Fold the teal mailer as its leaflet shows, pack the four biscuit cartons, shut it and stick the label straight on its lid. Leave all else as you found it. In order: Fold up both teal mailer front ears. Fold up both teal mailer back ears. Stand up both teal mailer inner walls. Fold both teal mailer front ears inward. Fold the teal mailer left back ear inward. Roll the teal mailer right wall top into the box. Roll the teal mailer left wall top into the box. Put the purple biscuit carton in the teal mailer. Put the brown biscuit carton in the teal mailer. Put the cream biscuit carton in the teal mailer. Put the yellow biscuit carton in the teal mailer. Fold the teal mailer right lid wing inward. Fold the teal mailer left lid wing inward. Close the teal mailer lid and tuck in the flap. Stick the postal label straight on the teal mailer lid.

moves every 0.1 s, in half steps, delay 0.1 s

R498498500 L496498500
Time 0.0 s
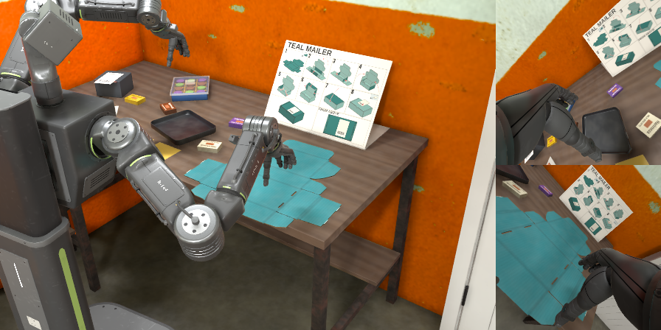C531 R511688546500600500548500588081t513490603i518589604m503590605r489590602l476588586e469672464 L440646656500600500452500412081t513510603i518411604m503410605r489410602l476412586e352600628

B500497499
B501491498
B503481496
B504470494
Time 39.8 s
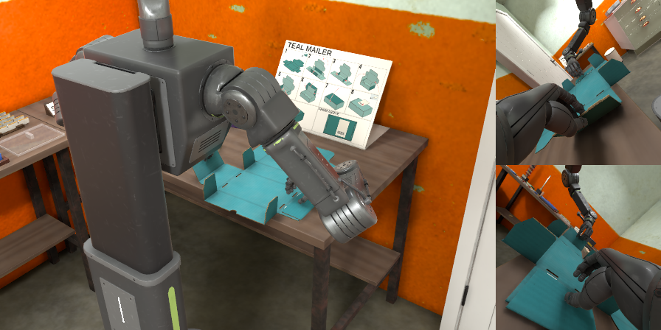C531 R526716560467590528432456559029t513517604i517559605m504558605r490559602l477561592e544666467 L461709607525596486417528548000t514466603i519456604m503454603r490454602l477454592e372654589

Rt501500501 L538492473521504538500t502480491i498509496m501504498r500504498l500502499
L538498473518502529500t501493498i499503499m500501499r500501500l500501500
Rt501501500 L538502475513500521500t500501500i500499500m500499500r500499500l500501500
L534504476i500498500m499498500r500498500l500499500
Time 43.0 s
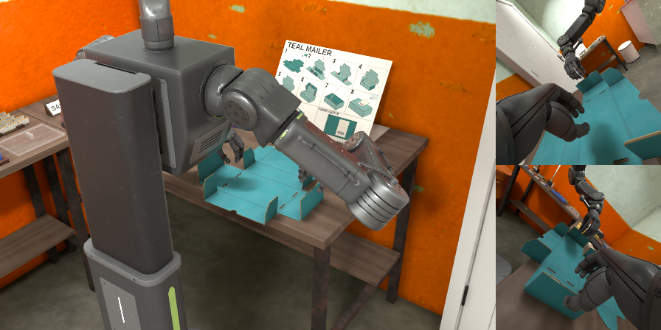C531 R536701550482597514424477561043t512511604i518567605m503567605r489567602l477570592e556651460 L484698580532594488412535533018t513475604i518445605m503444605r490444602l477442592e377660586

Lt500502500i500499500m500501500
R498500498500498498500
hold
hold
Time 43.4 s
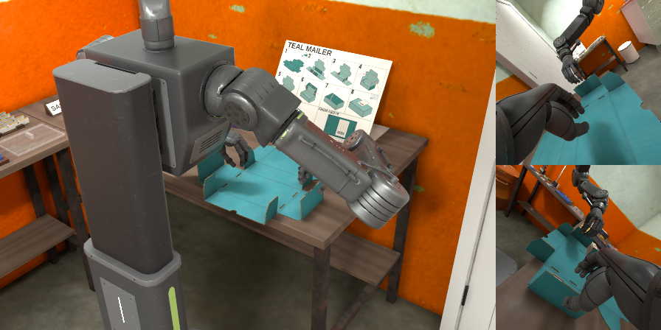C531 R536701550484598513423479560044t512511604i518567605m503568605r489567602l477570592e557651460 L486698577532594488412534533018t513476604i518445605m503445605r490444602l477442592e378661585

R498498500
hold
R498500500t500503500i500497500m500497500r500498500l500498500 L498504500
R500506498t500505500m500499500r500497500l500497500 L498524498
R500516498t501514498i500493499m500496499r500494500l500494500 L500548496
R502526498t500504500i500496500m500496500r500496500l500497500 L502572496
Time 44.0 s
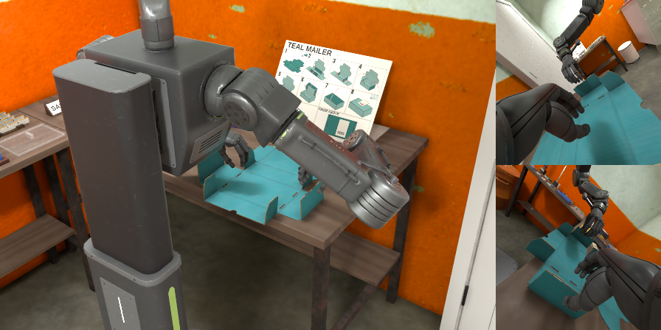C531 R536701550484598513423479560038t513515604i518565605m503566605r489565602l477567592e556651460 L486700577532594488412535533020t513477604i518444605m503445605r490444602l477442592e379662585

R504536498500498500500t500504500i500493500m500493500r500494500l500494500 L502586496
R504542498i500493500m500489500l500490500 L502580496502498500500
R502544498t500505500m500488500r500494500l500489500 L500564498
R500536498t500510500i500493500m500490500r500490500l500490500 L500548496
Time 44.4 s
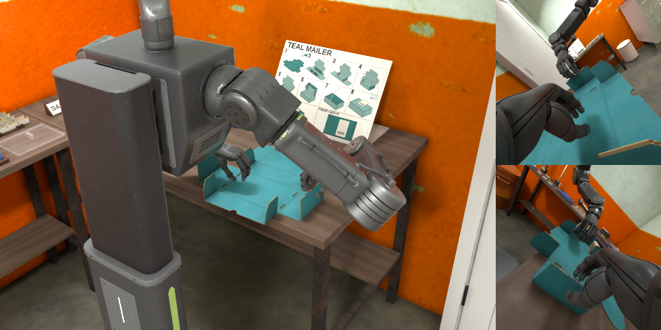C531 R537707550483598513422479559023t513520604i518556605m503556605r489559602l477558592e555654462 L486713577532594488412535533020t513477604i518444605m503445605r490444602l477442592e381666582

R498524498i500496500m500495500r500491500 L498536498
R498512498t500502500i500496500m500497500r500495500 L498524498500500500500
Rt500503500i500496500r500497500
Rt500505498i500497499m500498499
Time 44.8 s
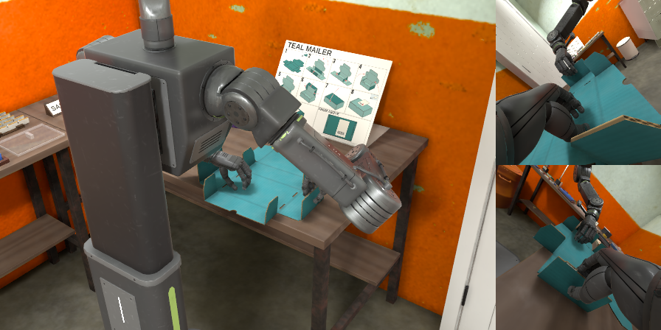C531 R537711550483598513422479559009t513528604i518551605m503548605r489550602l477550592e554655462 L486718577532594488412534533017t513475603i518444605m503445605r490444602l477442592e382667581

Rt500501500i500499500m500498500l500497500
R500502500t500502500i500496500m500495500r500495500l500494500 Lt500505502
Rt500501501i500497500 Lt500506502
Rt500503501i500495500m500496500r500495500
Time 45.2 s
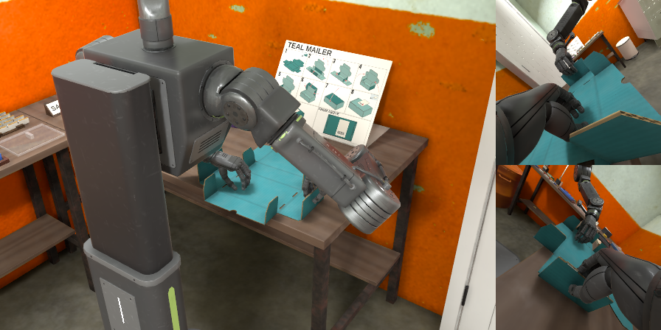C531 R537712550484598513422479559003t513531604i518547605m503545605r489546602l477547592e554655462 L486718577532594488412534533016t513473603i518444605m503445605r490444602l477442592e382666581

Rt500498500i500496500m500499500l500500499 Lt499507502
Rt500502499r500499500l500499499 Lt499508502
Rt502515495i499496498m500496498r501498499 Lt499509502
Rt503526488i499490494m501493496r501496498
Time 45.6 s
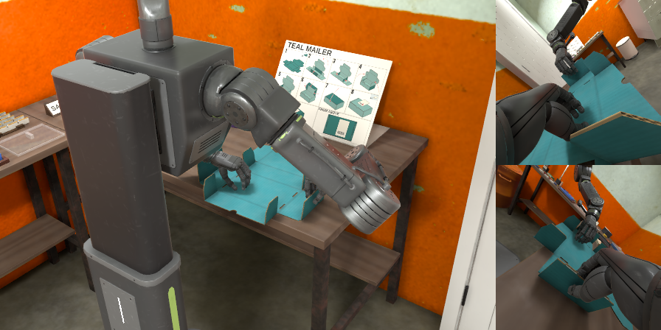C531 R537712550484598513422479559001t512530604i518543605m503543606r489544602l477545591e554655462 L486718577532594488412534533016t513474604i518444605m503445605r490444602l477442592e382667581

R500500500t504532484i499487492m501491495r501495498l501499500 Lt499510502
Rt504530484
Rm500491495l501498499 Lt499511502
Rr501494497
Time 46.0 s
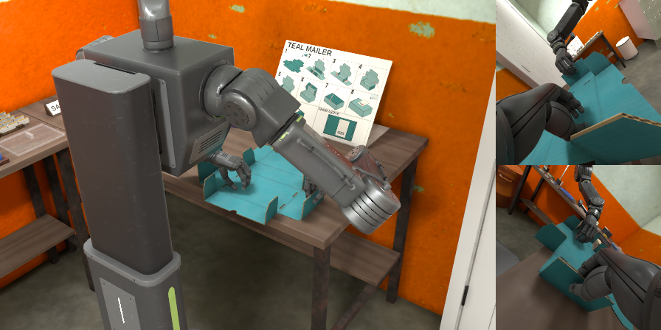C531 R537712550484598513422479559000t513533604i517542604m504543605r490544602l477545591e554655462 L486718577532594488412534533017t513474604i518444605m503445605r490444602l477442592e382667581

Lt499512502
R496490504494502494500i499487494
R492480505489502487500 Lt499513502
R483468511483500479500
R475460516478500472500
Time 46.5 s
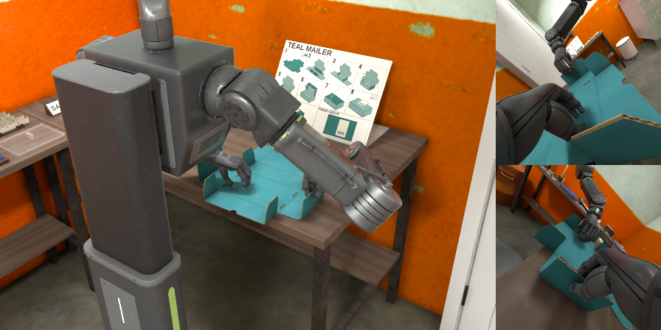C531 R536710550490599508421487560000t513533604i518542604m504543605r490544602l477545591e555654463 L486718577532594488412534533018t513475604i518444605m503445605r490444602l477442592e382667581

R468458522474500468500 Lt499514502
R464458526474502466500
R462462527474502464500e515496571
R458464531474502464500e516492583 Lt499514502
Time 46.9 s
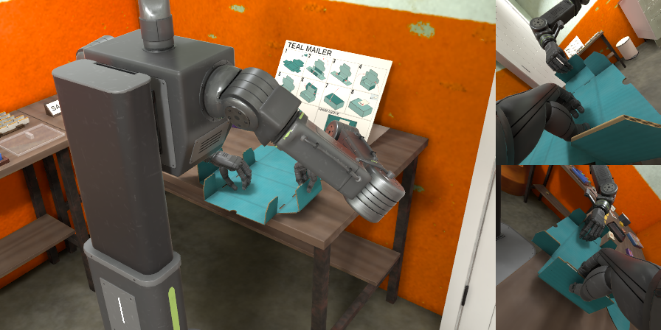C531 R532703553508599493420511560000t513532604i518542604m504543605r490544602l477546591e558653472 L486718577532594488412534533018t513475604i518444605m503445605r490444602l477442592e382667581

R456470531474502466500e513488593 Lt498515502
R456472531476502468500e509488597
R462478527480502473500e510482587
R473484520485500479500t503523489i499491495m500493496r500496498e515470569 Lt498515502
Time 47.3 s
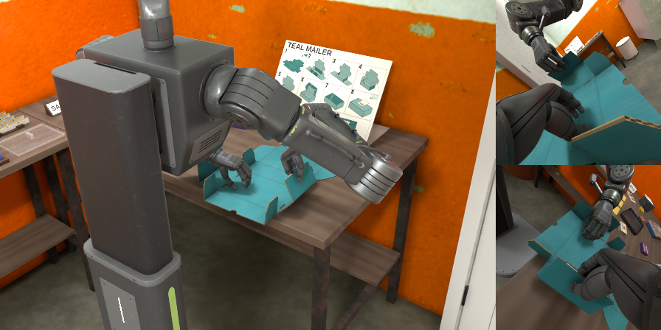C531 R526699558526594480425533557000t513532604i518542604m504543605r490544602l477546591e560651487 L486718577532594488412534533018t513476604i518444605m503445605r490444602l477442592e382666581

R489494507495500492500t501508498i500497499m500498499r500499499l500499500e520468533
R506500496504502502500t500499500i500501500m500501500r500501500l500501500e520470495 Lt498516502
R519506487509502513500t500499500i500501500m500501500r500501500l500502500e521474465
R523508482513502517500t500501500i500499500m500499500r501500500l500501500e519474451 Lt498517502
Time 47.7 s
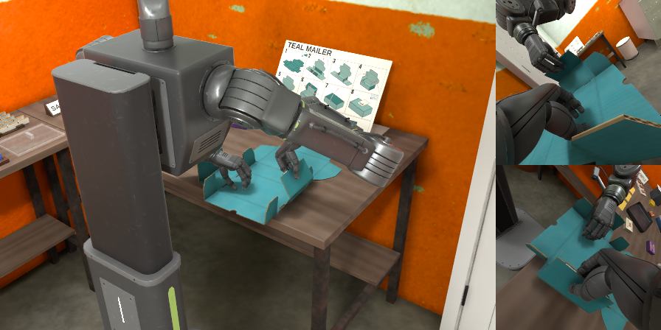C531 R525698558528593479426536557002t513530605i518544605m505544606r489545602l478547592e563647489 L486718577532594488412534533018t513475605i518444605m503445605r490444602l477442592e382666581

R525502480515500521500t500501500i500500499m500500499r501500500
R525492482518500525500t500499499i500502499m500503499r500502500l500503500 L498508498t498517501
R519478487520504527500t500492499i500511500m500507499r500509500l500508500 L498486498
R508472497522510526500t499497499i500505501m499505500r500504500l499504500 L498456498
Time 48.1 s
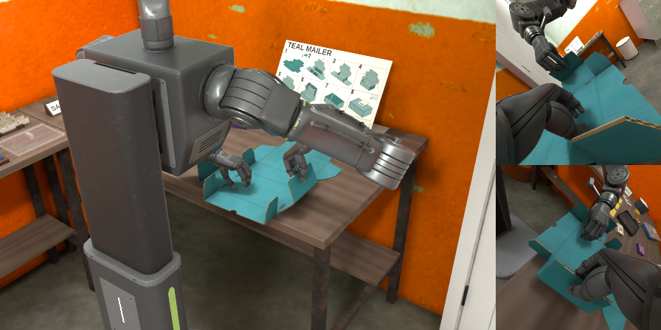C531 R529698555516598488422520560007t513528604i518547604m505547605r490548602l478550592e566643480 L486717577532594488412534533020t513477605i518444605m503445605r490444602l477442592e382666581

R485476513519522521500t500494500i500508501m499508501r500507500l499506500 L496420498502500498500
R464486528515532515500r500505500l500505500 L492396495504500496500t500500499i500499500m500498500r500499500l500499500
R447498540509540511500t500492500i500509500m500510500r500510500l500509500 L479408488517502493500t501490499
R440504548508546507500t500498500i499503500m500503500r500503500l500503500 L467434482527502488500t501489499i500498500m500498500r500498500l500498500
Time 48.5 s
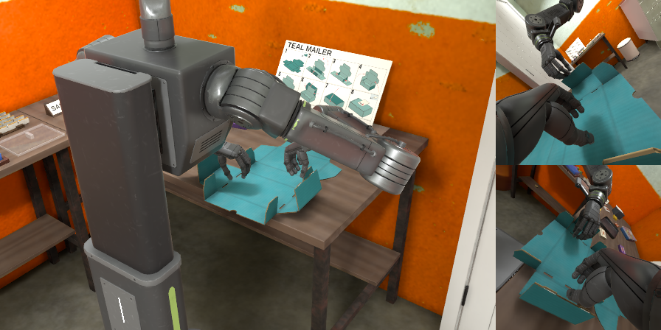C531 R525695559504600495431507572022t513521604i518556605m504556605r490557602l477558592e565643477 L485704576533594491412534534031t511487605i518444605m503443605r490443602l477442592e378663583

R436508552506548504500t500494500i499506500m500506500r500506500l500506500 L460466475537504485500t501493499
R434508551506548502500t500497500i500503500m500503500r500503500l500503500 L456488473541504483500t501498499i500498500m500498500r500498500l500498500
R434508551506548502500t500492500i500508500m500508500r500508500l500508500 L454502471545504483500
R434508553506548500500t500497500i500503500m500502500r500502500l500502500 L452510473547502485500t500501500i500498500m500498500r500498500l499498500
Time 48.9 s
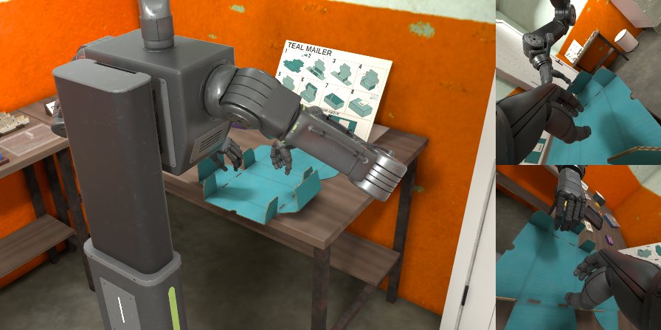C531 R515697568501600497453503588034t513516604i518562605m504562605r490563603l477564592e559652483 L479700573541590511416533543026t513480604i518442605m503441605r490441602l477440592e369659579

R436508552504546500500t500493500i500506500m500506500r500506500l500506500 L452512473547502487500
R438506550504544500500t500497500i500502500m500502500r500503500l500502500 L454512473549502489500t500502500i500498500m500498500r500498500l500498500
R449506540504538500500t500493500i500507500m500508500r500508500l500508500 L456512473549502491500
R462504529504528500500t500489500i500511500m500511500r500511500l500508499 L456514475549500493500t500502500i500498500m500498500r500498500l500498500
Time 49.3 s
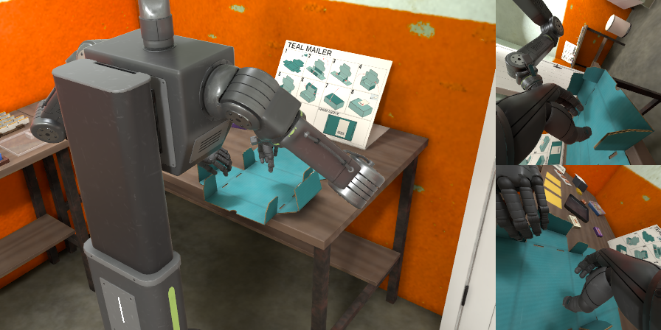C531 R505698576500600499476501597045t512510604i518568605m504568605r490569603l477571592e550662491 L472702570548581534419526552030t512482604i518439605m503439605r490439602l477437592e360657568

R479502515504516500500t500484500i500515500m500516500r500514499l500511497 L456512477550500496500
R490500505502508500500t500489500i500512500r500511499l500508497 L458512477550498498500t500502500i500498500m500498500r500498500l500498500
Rt500494500 L460512477550498500500
Rl500504498 L462512477546498501500t500502500r500498500l500498500
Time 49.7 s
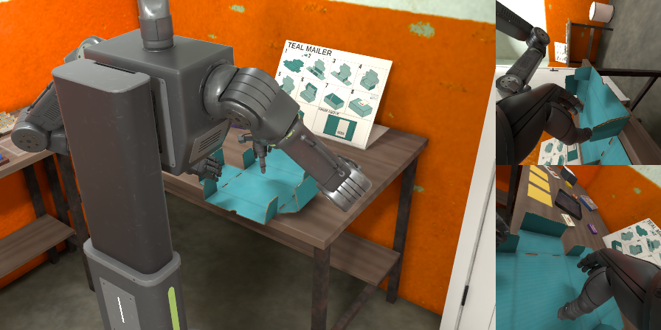C531 R502698579500600500483500599076t512495604i518584605m504583605r490583602l477582589e547664493 L465703567549568555419513557034t512484604i518437605m503437605r490437602l477435592e354656553

Rl500502499 L467510482538498503500i500499500r500499500
L475506486530500502500
L485504491518500501500
L492502495
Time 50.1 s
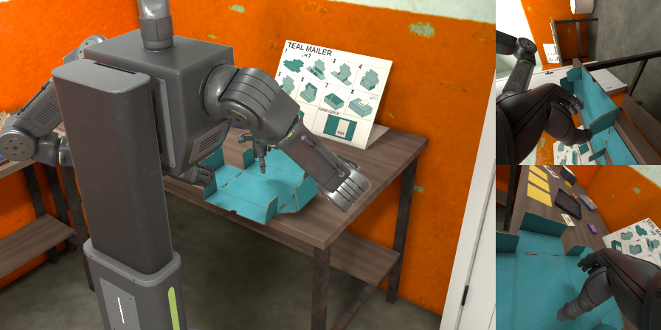C531 R502698579500600500483500599076t512495604i518584605m504584605r490584602l477583588e547664493 L460704565549557567419501558036t512485604i518436605m503437605r490436602l477434592e351654541

hold
hold
R500526498 L507510513t500497500i500503500m500502500r500503500l500503500
R498552498 L516520525t501496500i500502500m500501500r500506500l500506500
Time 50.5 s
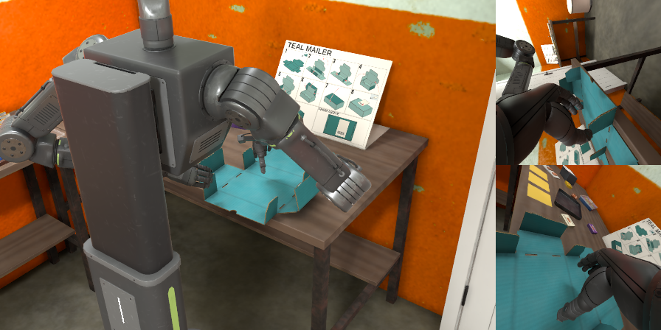C531 R502699579500600500483500599076t512495604i518584605m504584605r490584602l477583588e547665493 L460704565548556567419500558035t512484604i518437605m503437605r490437602l477435592e351654540

R498582498 L526530536t501486498i499507499m501503500r500506500l500506500
R498592498 L527532538t500497500i500504500m500504500r500503500
R498586498 L524526532t500494500i500509500m500509500r500505500l500505500
R500568496 L516518523t500500501i500504500m500505500r500505500l500505500
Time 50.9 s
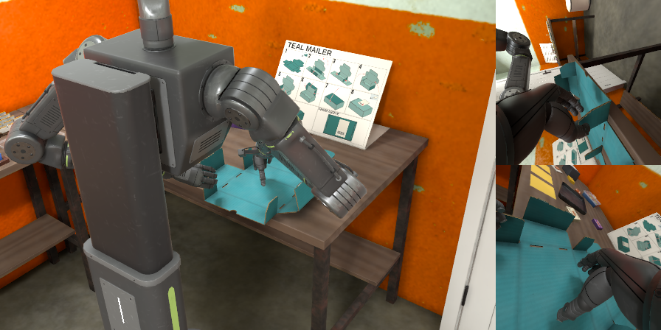C531 R502713579500600500483500599076t512495604i518584605m504584605r490584602l477583588e543668491 L464709571548556567419500558021t513477604i518444605m503443605r490443602l477441592e356659546

R500550498 L507510513t500498501i500505500m500505500r500505500l500505500
R500538496 Lt500497500i500505500m500505500r500505500l500505500
R498524498 L500502500t500496500r500505500l500505500
Lt500495500i500505500m500505500r500505500l500505500
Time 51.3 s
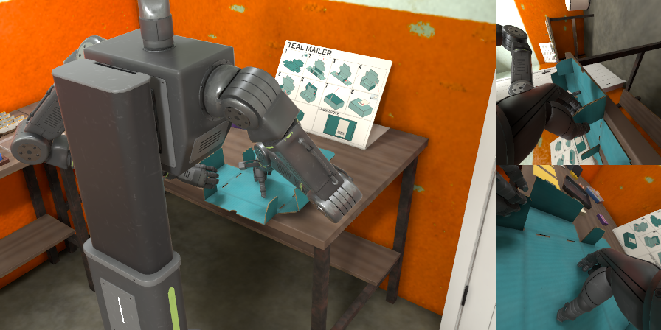C531 R502719579500600501483499599076t512495604i518584605m503583605r490584602l477583588e541669490 L465711573548556567419500558011t513473604i518450605m503449605r490450602l477448592e357660548

Lt500496500i500505500m500505500r500505500l500505500
R500510498m500500501 Lt500495500i500505500m500505500r500505500l500505500
Lt499495500i500506500m500505500r500505500l500505500
L502498500500500502500t499495500m500505500
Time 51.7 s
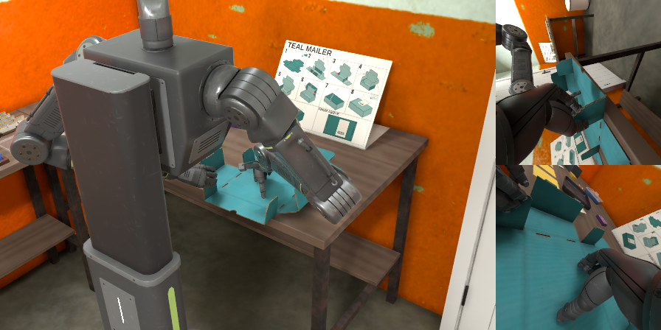C531 R502719579500600501483499599077t512494604i518584605m503583604r490584602l477583588e541669489 L465711573548556567419501558001t513469605i518455606m503455605r490456602l477454592e357660548

Rt501501500 L504496504494500506500t501491497i499506498m500502499r500505500l500505500
L507494509485500511500t503479490i499511494m501504497
Rm500501502 L511492515473500518500t504469482i498517491m501507495r501505498
L515488517466500524500r501506497e520498592
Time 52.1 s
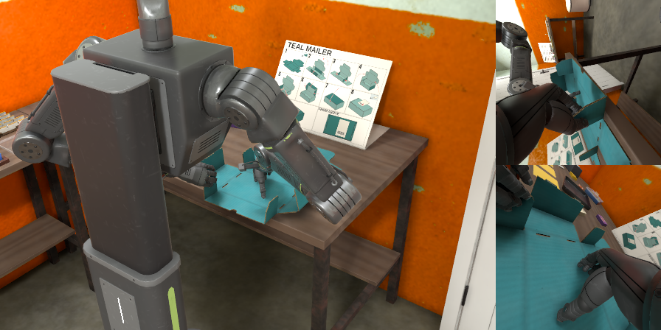C531 R502719579500600502483499599077t512495604i518584605m503584604r490584602l477583588e541669489 L466710574545562564419500558000t513467604i518457605m504457605r489459603l477459592e358660553

L517488519460502527500t504469483i498517492m500507496l500501500e527498598
L517488521458502527500m500507497e533498597
Rt501501501 L518490523458502529500e540498591
L520492525458500529500m501506497e546500585
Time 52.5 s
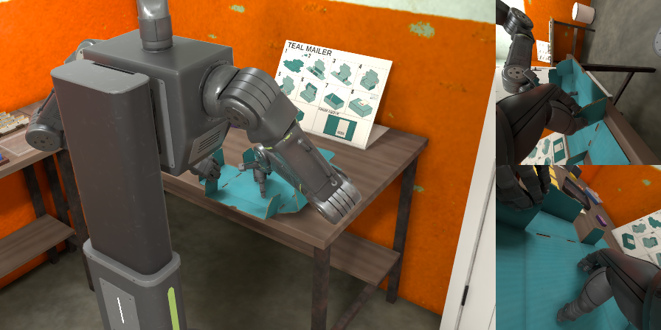C531 R501719579500600502483498599076t512495604i518584605m503584605r490584602l477583588e541669489 L468709576535581547419501559000t513467604i517457605m503458604r489459602l477460592e362659568

L520494525458500529500
Rm501501501 L520498525458500529500
L520500527458500529500
L522502528458498529500
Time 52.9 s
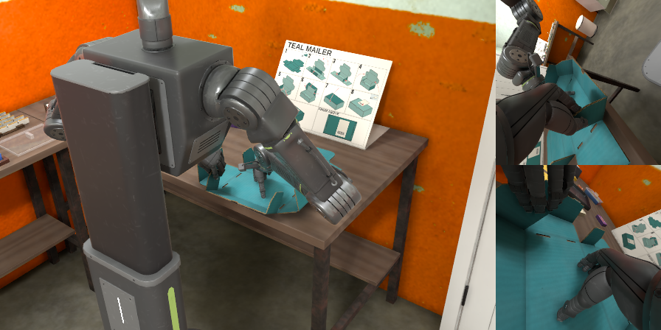C531 R502719579500600502483498599076t512495605i518584605m503583605r490584602l477583588e541669489 L470709579520594527419500559000t513467604i517458605m504458604r489459602l477460592e370660580

L520506527458498529500
Rt501500499 L520508525458498529500
L520510524458500529500
L520512524460500529500
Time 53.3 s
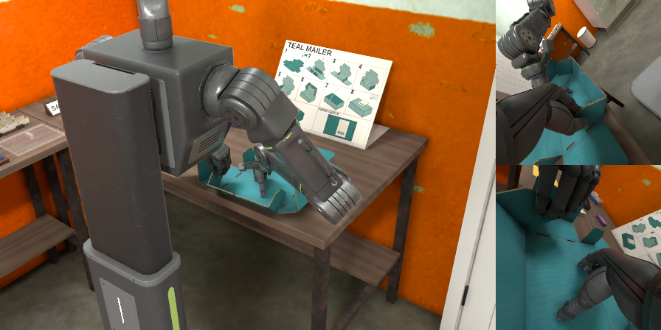C531 R502719579500600502483498599076t513495604i518584605m503583605r490584602l477583588e541669489 L472709583504600505419501558000t513467604i517458605m504458604r489459602l477460592e380661587

L519514521460500529500e568504537
Rt501501500 L519518521460500529500e567492545
L518524523460498529500e571486547
Rm500502502 L518530525462498529500e573488541
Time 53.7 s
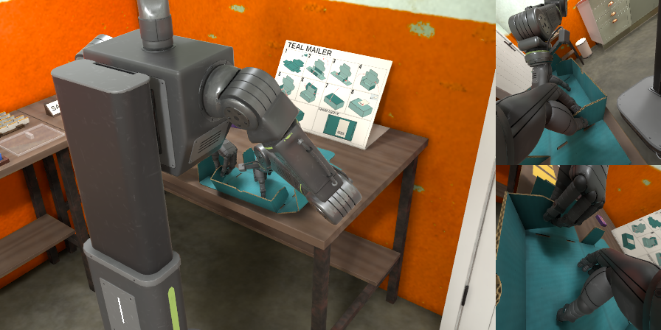C531 R502719579500600502483498599077t513495604i518584605m504583605r490584602l477583588e541669489 L475711586488598483419500559000t513467604i517458605m504458604r489459602l477460592e391660594

Rt501501501 L516532523468498524500t503469483m500505498r502506497e566492529
L513530517475498518500e553496518
L507524509
Rm500503501 L504516504
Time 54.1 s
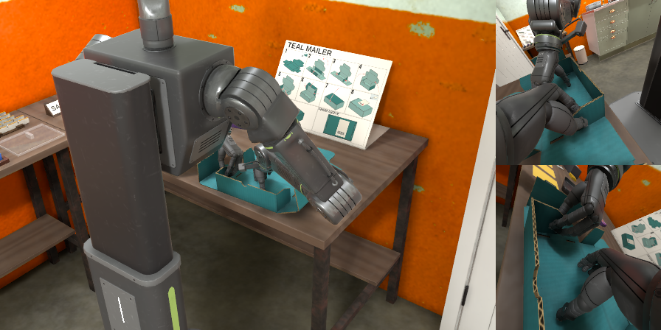C531 R502719579500600502483498599076t513495604i518584605m504583606r490584602l477583588e541669489 L477714588477592467419500558000t513467604i517457605m503457605r489459603l477460592e400659598

Rt500501500
hold
hold
R496484498492508499500m500503500
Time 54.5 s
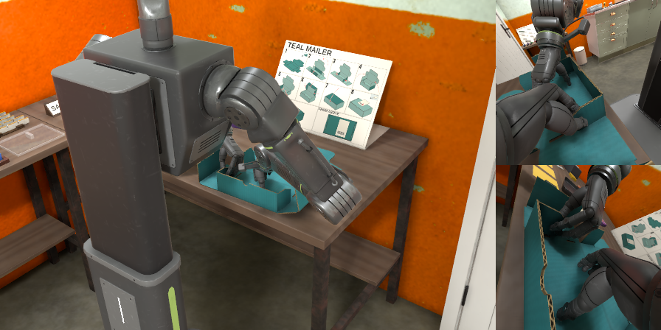C531 R502719579500600502483498599076t513495604i518584605m504583606r490584602l477583588e541669489 L477715589476591467419500558000t513467604i517457605m503457605r489459603l477460592e401659598

R492454497488514499500t500501500e503498520
R486418497484522499500e502496532
R481394491484526499500t499500500m500499500
R468408470486522499500t499499500m500498500
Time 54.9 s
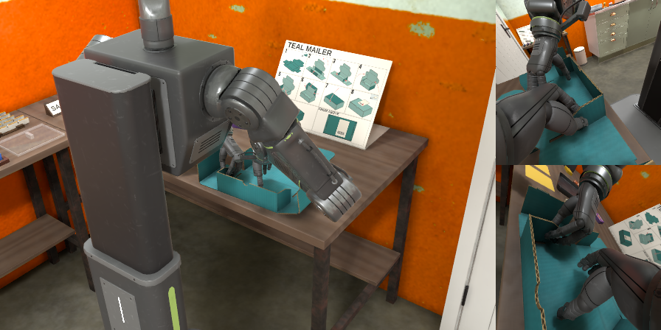C531 R500709578500600495493505600076t513496604i518584605m504586606r490584602l477583588e541669493 L477715589476591466419500558000t513467604i517457605m503457605r490459602l477460592e401659598

R458438449490516499500e499498508
R456486441e501502488
R462526445498504500500e498504474
R476558464
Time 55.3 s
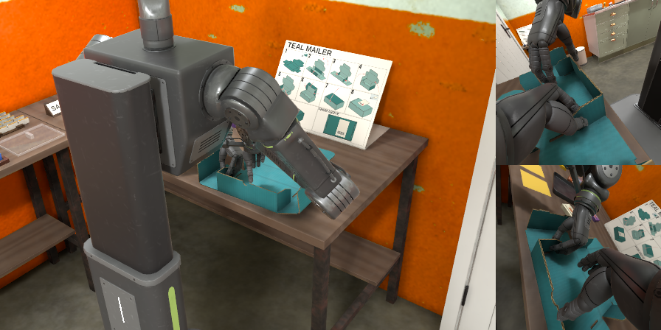C531 R494704570500600491501509600077t512495604i518584605m504584606r490584602l477583588e541669492 L477715589477591466419500558000t513467604i517457605m503457605r489459602l477460592e401659598

R489574483
R504570500
R509560511 Lt501476489i499513494m501505497r501504498
R509546513 Lt500492497i500504498m500502499r500501499
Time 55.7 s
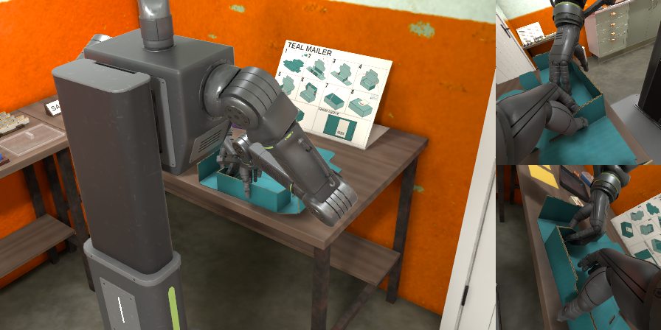C531 R493715569500600491501509600077t512495604i518584605m504584606r490584602l477583588e539671489 L477715589477591467419500558000t513467604i519457605m503457605r490459602l477460592e401659598

R506536506 L500506496t500501500i499500500m500499500r500499500l500499500e500494506
R502524502 L498504494502500500500t499501500i497499500r500498500l500498500e499490510
Rt499503501 Li499500500l500499500e497488512
Rt499504501 L500502498502500498500i499499500m500499500r500499500l500499500
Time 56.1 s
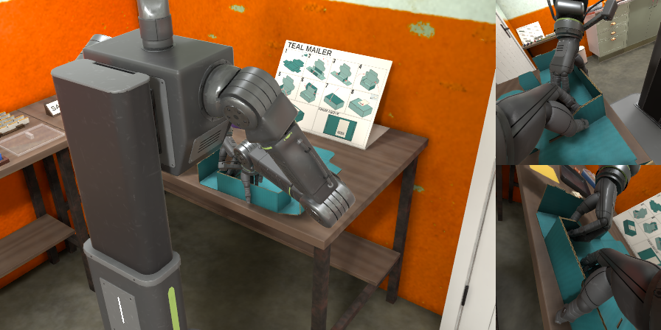C531 R493718570500600492501508600079t514492604i518584605m504583605r490584602l477583588e538672489 L477715588476592467419500558001t513470605i518456606m503456605r490458602l477458592e401658599

R504512498 Lt500503500i500495500m500496500r500496500l500496500e497490510
Rt498505501 Lt500508499i499490499m500490500r500489500l500487500
Rt498505501 L502498500t500503500i500496500m500497500r500492500l500494500
L506484504t500505500i500494500m500494500r500492500l500493500
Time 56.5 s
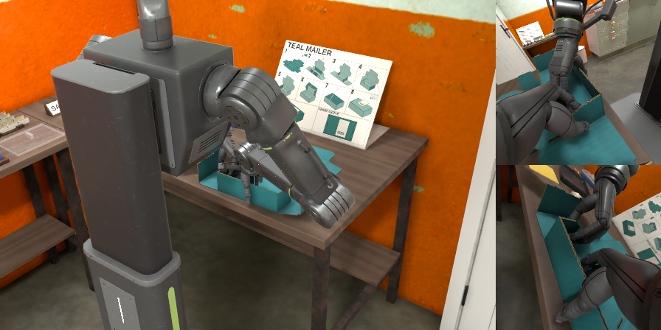C531 R493718570501600493501507600077t513494604i518584605m504583605r490584602l477583588e538672489 L477715588477592468419500558013t513475604i517449605m503449605r489450602l477450592e401657601

Rm499501501 L511466513r500495500l500494500e503480518
Rt498504501 L520438525504500496500t500508500i500491500m500491500r500491500l500491500e504458534
Rt498504501 L529418542508500495500t500502500i500498500m500497500r500498500l500495500e509444543
L544414563513500491500t500506500i500494500m500494500r500495500l500493500e523444542
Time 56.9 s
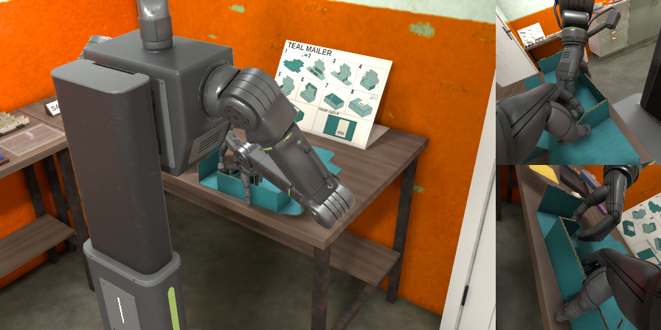C531 R493718570501600493501507600076t513495604i518584605m503583605r490584602l477583588e538672489 L479707592479593470419500558025t513480604i517442605m503443605r489442602l477442592e401651605

Rt498504501 L556424584515500491500t500505500i500494500m500494500r500494500l500492500e541444541
L565448599513500491500e563448539
L571468607511500493500e580452532
L561484595508500495500e579464520
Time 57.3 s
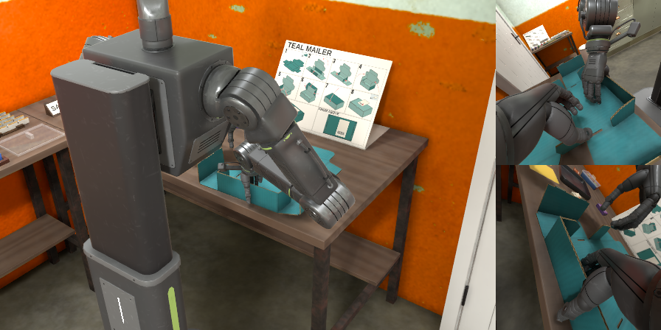C531 R493718570501600493501507600077t512495604i518584605m503584605r490584602l477583588e538672488 L489697607483596476419500558035t513484604i517437605m503437605r489436602l477434592e410643611

L547492574e565472511
L529496544e540484505
Le522490504
hold
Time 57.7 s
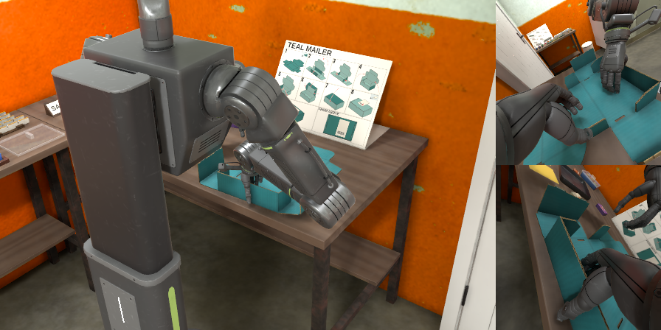C531 R493718570501600493501507600076t512495605i518584605m503584605r490584602l477583588e538672488 L495696616485596478419500558035t513484604i517436605m503437605r489436602l477434592e419639613

hold
Rm500501502
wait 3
Rm500501501 L502502502
Rt499502500
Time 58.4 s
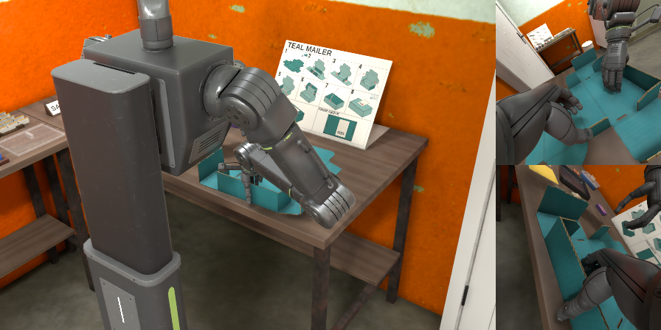C531 R493718570501600494501506600076t512496605i518584605m503584605r490584602l477583588e538672488 L495696617485597479419500558035t513484604i517436605m503437605r489436602l477434592e419639613

hold
hold
hold
L498514496t500497500i500503500m500503500r500503500l500502500
Rt499501500 L497528492t500493499m500502499r500506500l500507500
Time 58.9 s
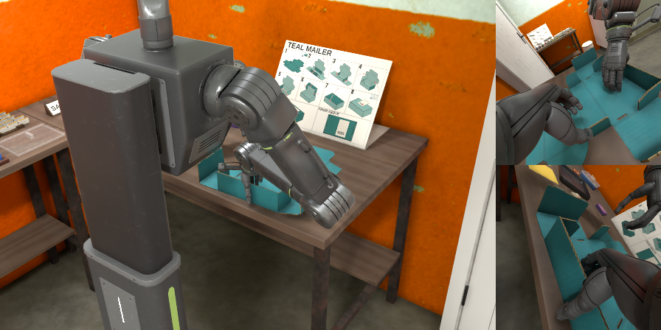C531 R493718570501600494501506600075t513496605i518584605m503583605r490584602l477583588e538672488 L496696617485597479419500558035t513484604i517437605m503437605r489436602l477434592e419639613

L497544490500498500500t500498500m500502500r500502500l500501500
Rt499500500 L495550488t500496500i500505500m500505500r500505500l500504500
L495552488i500505500r500505500l500504500
Rm500502501 L493552487t500497500i500506500m500505500r500505500
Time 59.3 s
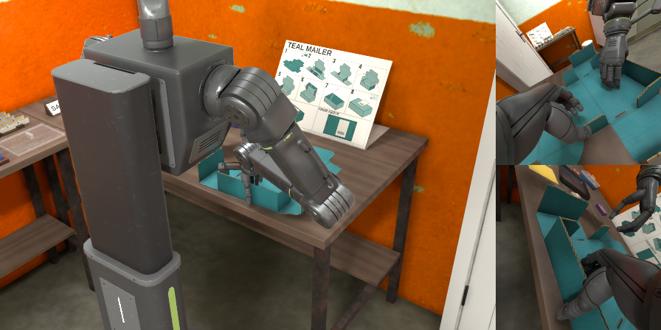C531 R493718570501600494501506600075t513496604i518584605m503583605r490584602l477583588e538672488 L495703615485596478418500557025t513480604i517442605m503441605r489442602l477439592e419643611

L495548488t500497500i500505500m500505500r500504500l500505500
L495544490t500494500i500506500m500505500r500505500l500505500
Rt498501501 L497530492t500496500i500506500m500505500r500505500l500505500
L496520496t500497500m500505500r500505500l500505500
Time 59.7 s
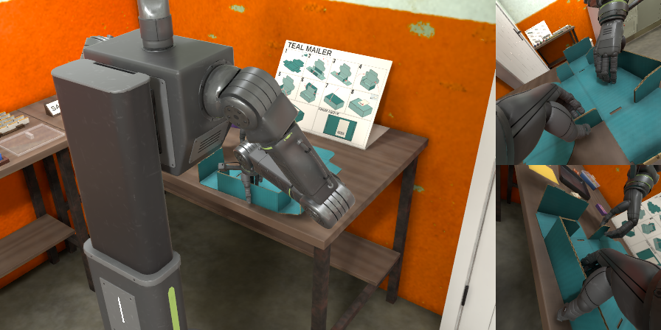C531 R493718570501600494501506600076t513495604i518584605m503583605r490584602l477583588e538672488 L494711613485597478418500557014t513475604i517448606m503448605r489448602l477445592e420646609

Rm500503500 Lt499496500
hold
Rt499504501 Lt500498500i500502500
Rm500501501 Lt501492497i500507498m501503499r500506500l499506500
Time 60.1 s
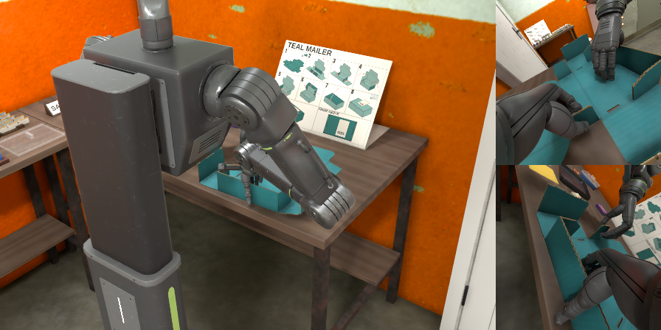C531 R493718570501600494501506600079t512493604i518584605m503585605r490584602l477583588e538672488 L494713613485597479418500557006t512471604i517452606m503452605r489452602l477449592e420647608

Rt499505501 Lt500496500i500505500m500505500
Li500504500l500505500
Rt499505501 Lt500503501i500499500m500504500r500501499
Rt499504500m499501502 L500502500t501490496i500505498m500501499r501503499l500504500
